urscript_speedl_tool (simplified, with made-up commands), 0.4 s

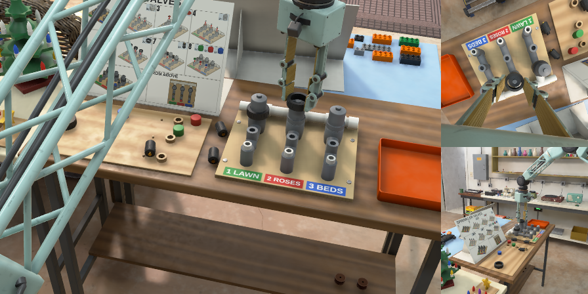R 207 727 1088, 0 100 0, -74 0 67, 53. Base. Camera 1662, 2 63 77, 100 -3 0

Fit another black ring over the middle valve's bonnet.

speedl(in_tool([0.000, 0.000, 0.024, 0.00, 0.00, 0.00]), a=5)
rq_move(185)
set_base([0.000, 0.000, 0.000])
